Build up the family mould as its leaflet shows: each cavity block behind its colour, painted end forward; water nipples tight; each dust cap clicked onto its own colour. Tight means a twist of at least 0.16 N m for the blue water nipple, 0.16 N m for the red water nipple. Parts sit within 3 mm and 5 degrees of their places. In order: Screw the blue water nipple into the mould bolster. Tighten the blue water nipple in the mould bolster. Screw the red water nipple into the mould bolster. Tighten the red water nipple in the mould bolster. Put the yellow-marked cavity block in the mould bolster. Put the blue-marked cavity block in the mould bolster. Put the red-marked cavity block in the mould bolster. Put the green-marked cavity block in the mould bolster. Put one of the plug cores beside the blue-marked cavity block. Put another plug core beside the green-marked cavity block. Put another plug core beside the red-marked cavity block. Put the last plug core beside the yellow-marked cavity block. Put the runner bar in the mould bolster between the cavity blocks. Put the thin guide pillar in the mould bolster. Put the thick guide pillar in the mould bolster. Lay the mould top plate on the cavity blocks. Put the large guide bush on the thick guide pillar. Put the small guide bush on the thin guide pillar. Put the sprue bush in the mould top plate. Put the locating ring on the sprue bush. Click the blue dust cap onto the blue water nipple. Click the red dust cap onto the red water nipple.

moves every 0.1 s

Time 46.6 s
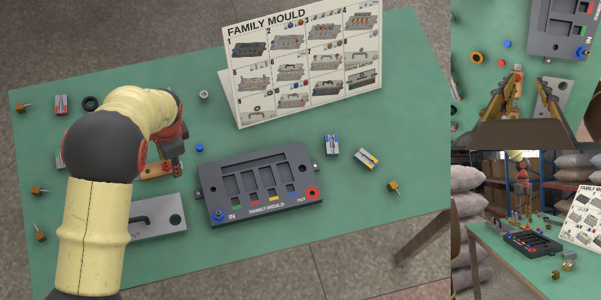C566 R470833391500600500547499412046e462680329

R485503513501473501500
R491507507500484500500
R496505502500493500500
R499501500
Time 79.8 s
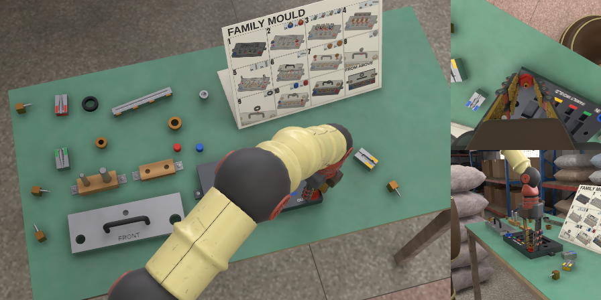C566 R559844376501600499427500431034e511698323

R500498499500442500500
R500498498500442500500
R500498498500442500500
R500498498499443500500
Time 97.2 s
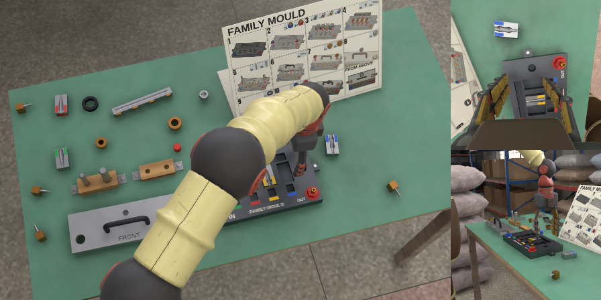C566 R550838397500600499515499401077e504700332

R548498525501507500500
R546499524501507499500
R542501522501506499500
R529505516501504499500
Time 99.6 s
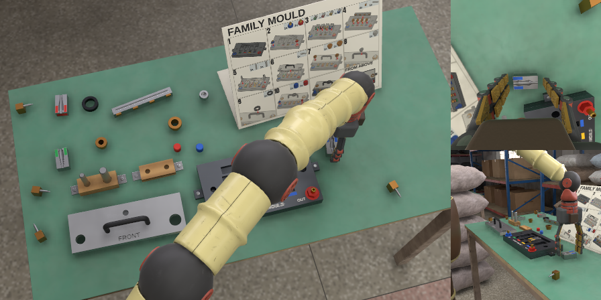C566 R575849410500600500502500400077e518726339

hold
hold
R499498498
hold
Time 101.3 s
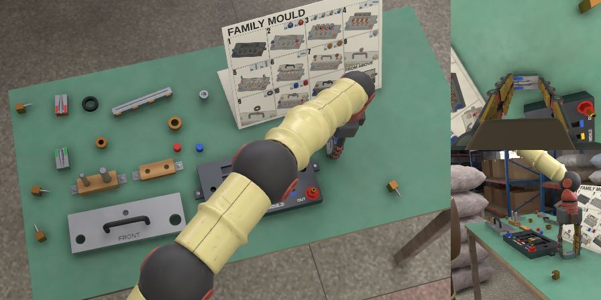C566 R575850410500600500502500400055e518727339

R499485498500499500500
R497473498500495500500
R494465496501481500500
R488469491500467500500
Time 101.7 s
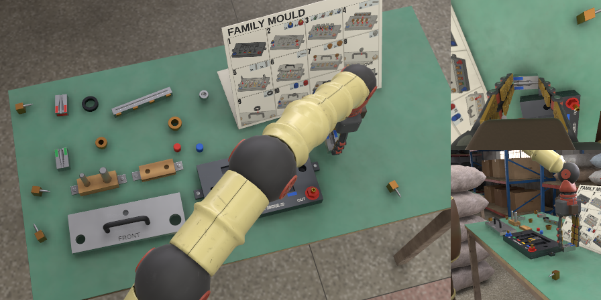C566 R573841410500600500515500401055e516719337

R485478489500458500500
R484488489500453500500
R484496488500451500500
R485497489500451500500
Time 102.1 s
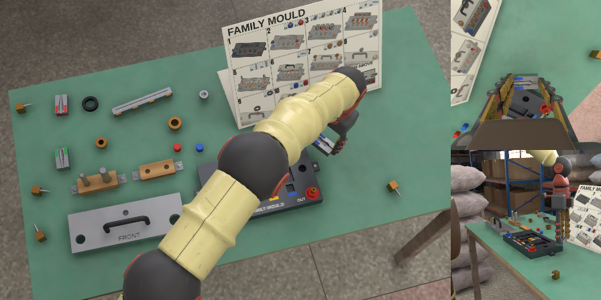C566 R566836405500600500580500440055e512710334

R484497488500452500500
R483496488500452500500
R483496488500451500500
R483497488500451500500
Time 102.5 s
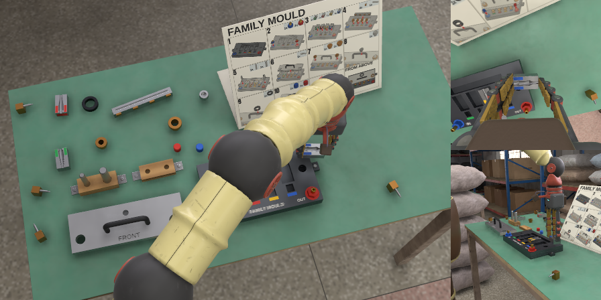C566 R559836400500600500600500509055e509704332

R484498488500451500500
R484498488499451500500
R484497489500451500500
R483497488500451500500
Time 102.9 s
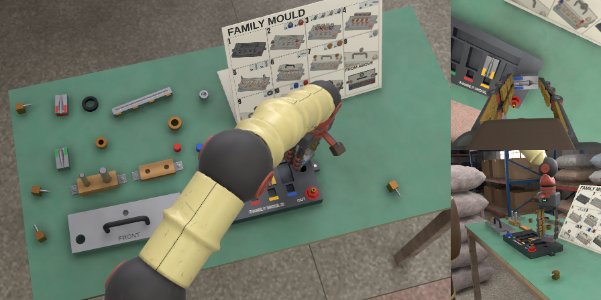C566 R552836396500600500568500574055e505699330

R483497488500452500500
R484496488500452500500
R484497488499453500500
R485498489500456500500
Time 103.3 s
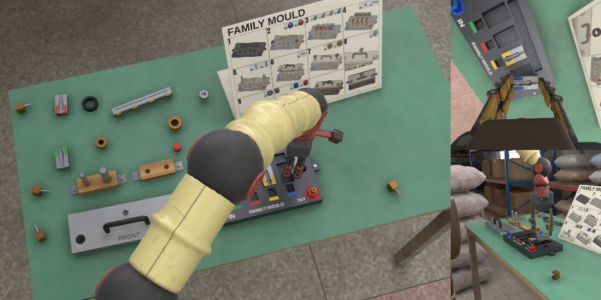C566 R545836391501600499503501600055e501695328

R489502492500467501500
R493505494500480501500
R497504497500491500500
R499500498500497500500
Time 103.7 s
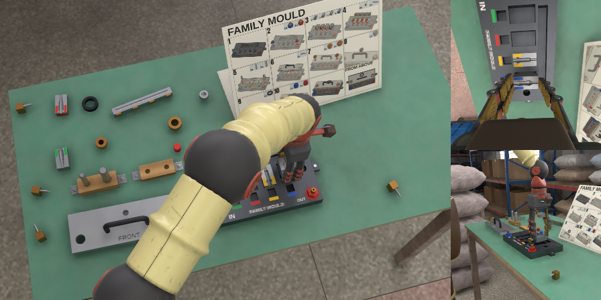C566 R542839390500600500476500597055e500695328

hold
hold
R500502498501500499500
R500507498
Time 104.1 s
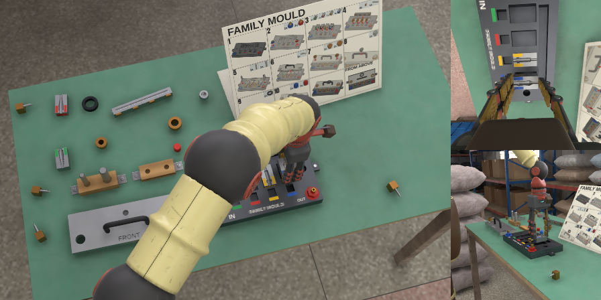C566 R542840390501600500476500597055e501695328

R499509498
R500507499
R500506499
R500507499
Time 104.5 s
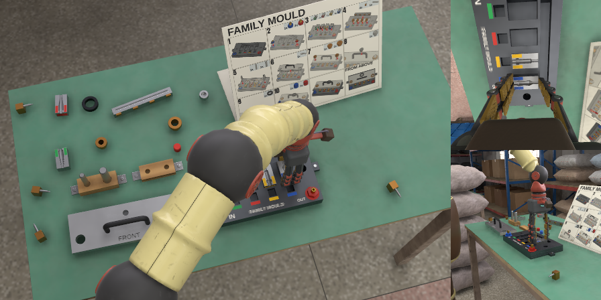C566 R542844390501600500476500597055e501698330

R500504499
hold
Re502499505
hold
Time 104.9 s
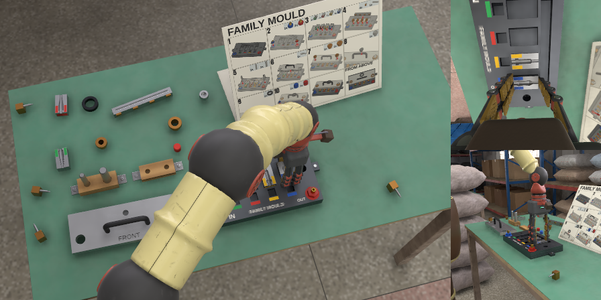C566 R542845390501600500476500597055e502698330

hold
R500499498500500500512
hold
hold
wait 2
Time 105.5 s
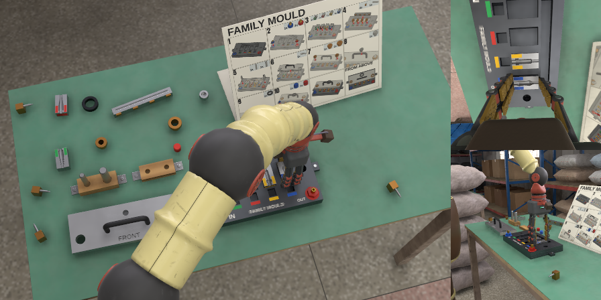C566 R542845390501600500476500597060e502698331

R499498499
hold
hold
hold
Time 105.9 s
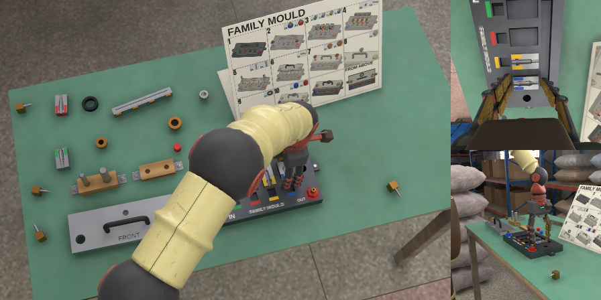C566 R542845390501600500476500597067e502698331

R498486499500500500510
R492475501
R474473509501501499500
R453481514500502500500
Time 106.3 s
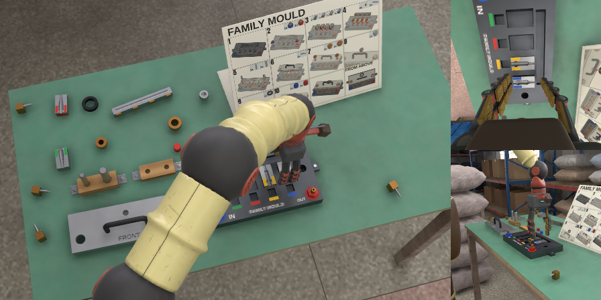C566 R537838391501600501477500597067e497693329

R441489518500502500500
R438496520500502500500
R438499520500502501500
R439498520500502501500
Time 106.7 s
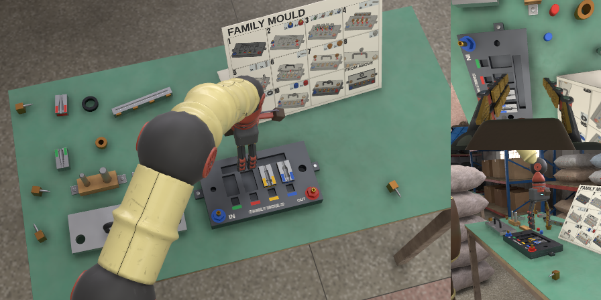C566 R511836401502600500480500598077e483690334

R439498519500502501500
R438498519500502501500
R437498519500502501500
R437498520501502501500
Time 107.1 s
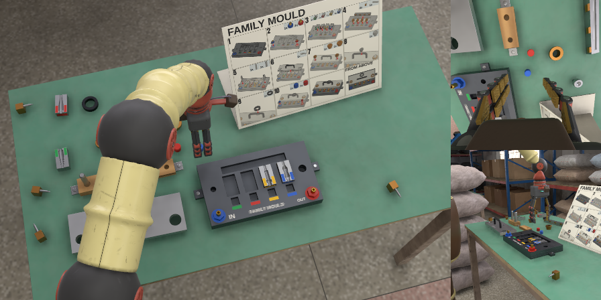C566 R488836409502600500483501598077e469690339

R438498520501502501500
R438498520500502501500
R438499520500502501500
R438499520501502501500
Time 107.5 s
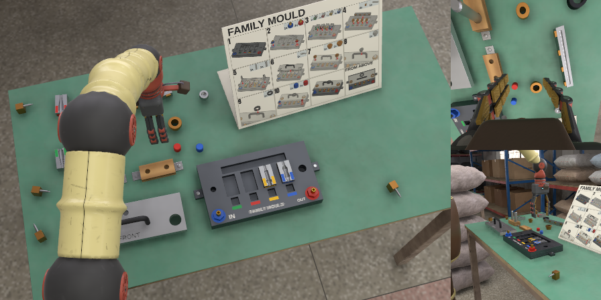C566 R458836419502600499486501599077e454693343

R438498520501502502500
R438498519
R438498520501502501500
R438499520
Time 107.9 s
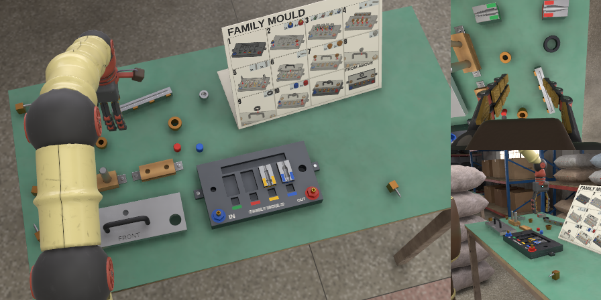C566 R434836427501600500489500599077e440699347

R438498520500502501500
R438498519500502501500
R440500519501502501500
R445503517501502501500
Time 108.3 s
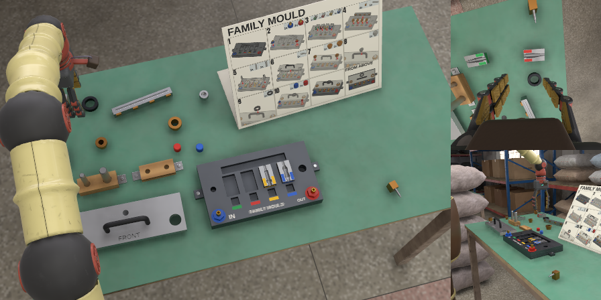C566 R407836437501600499492501600077e426710352

R462509512
R479513506
R492509502
hold
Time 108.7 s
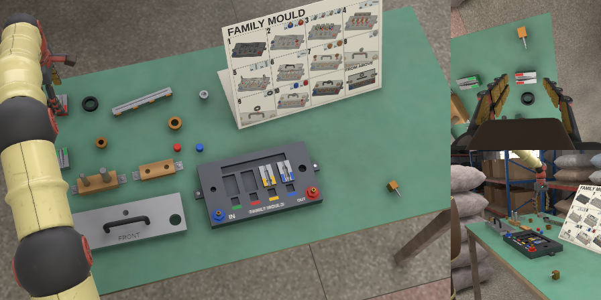C566 R392841442501600499493501600077e420719354

hold
R501498498
hold
hold
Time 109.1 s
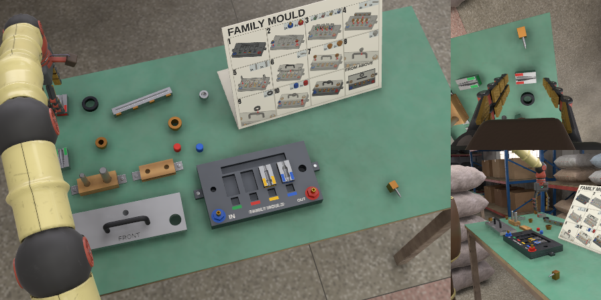C566 R392841442500600500493500600077e420718354

hold
R501498499
hold
hold
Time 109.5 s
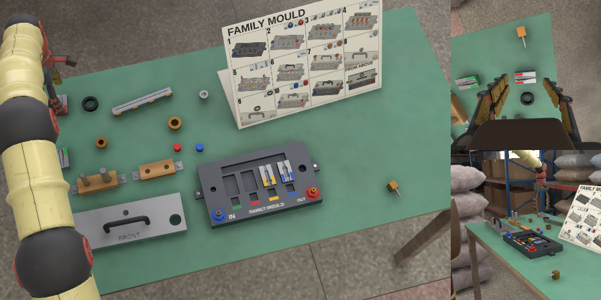C566 R393841442500600500493500600077e420718354

hold
R500507498500498500500
R501516497500497500500
R501520497500497500500
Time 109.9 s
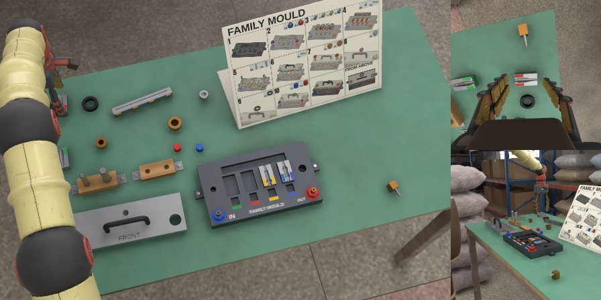C566 R393846442500600499491501600077e420721355

R500516499
R500509498
hold
hold
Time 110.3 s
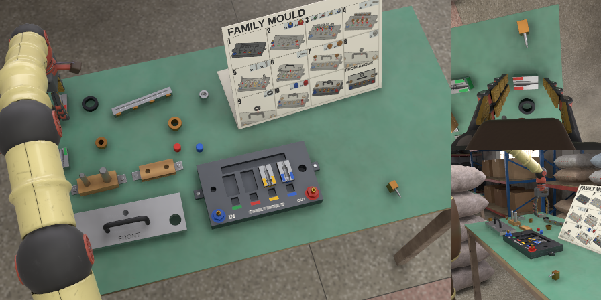C566 R393850442500600500490500599077e420724356

R500498498501500500468
hold
R500498499
hold
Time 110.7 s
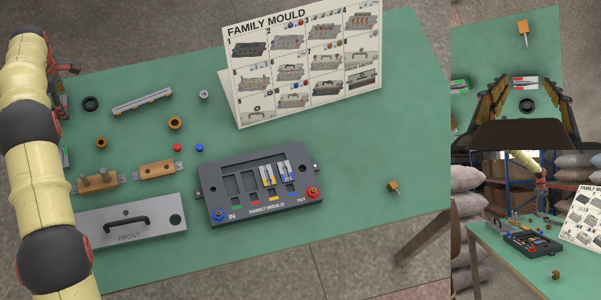C566 R393850442500600500490500599077e420724356

hold
hold
hold
hold
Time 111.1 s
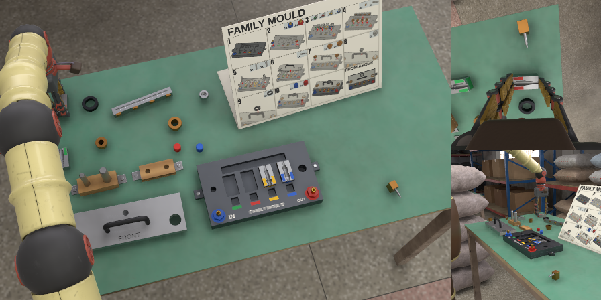C566 R393850442500600500490500599055e420724356

hold
hold
hold
hold
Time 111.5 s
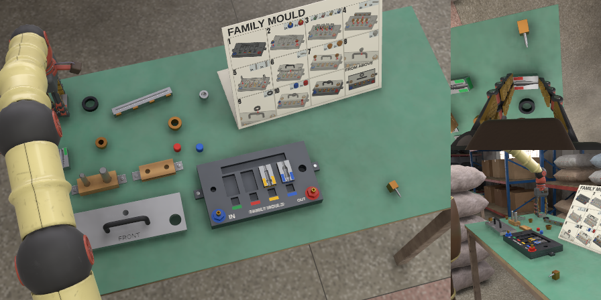C566 R393850442500600500490500599055e420724356

R501486498
R505474496
R520463490
R537463482499499500500
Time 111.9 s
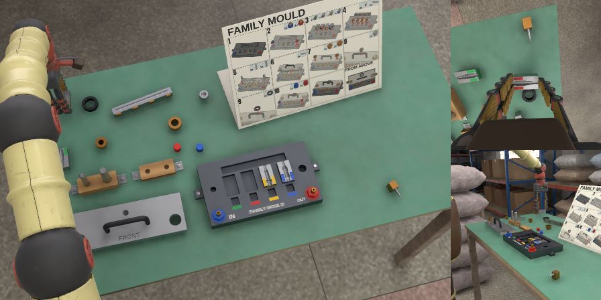C566 R399840439500600501489499599055e422715353

R549471477499498500500
R556482474
R559492473499498499500
R559495474
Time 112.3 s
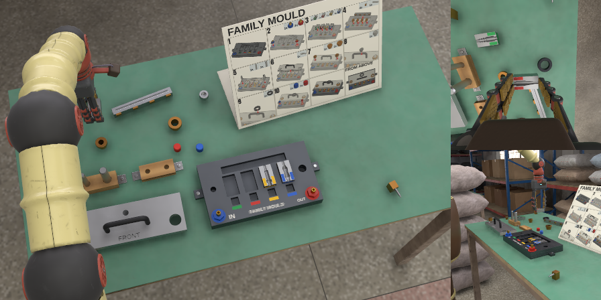C566 R423833428500600500487500599055e435699347

R559497473499498499500
R559498472500498499500
R559498472500498499500
R559497472499498499500
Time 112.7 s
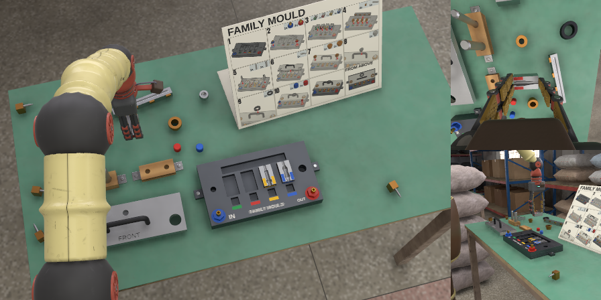C566 R448834416500600501484499599055e448691341

R558497473499498499500
R558498473
R559497473500498499500
R559497473
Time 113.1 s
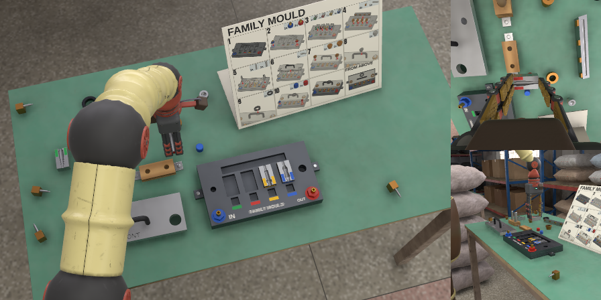C566 R474833405500600500481500598055e462686335

R559497473500498499500
R559498473
R559498473499498499500
R558498472499498499500
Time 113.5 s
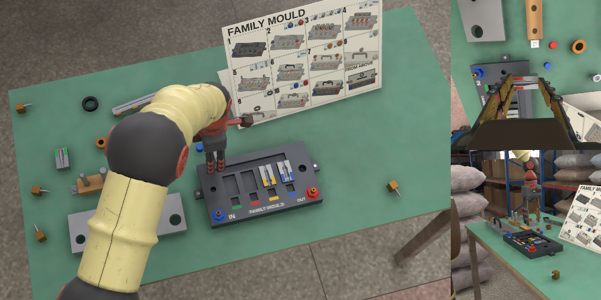C566 R499834393500600500478500598055e475684330

R556499474500498499500
R552502476
R537508483500499499500
R521512491
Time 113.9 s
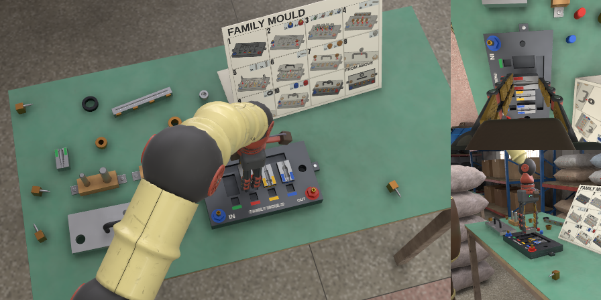C566 R518837384500600500476500597055e487685325

R508508497
hold
R499497499500500499500
hold
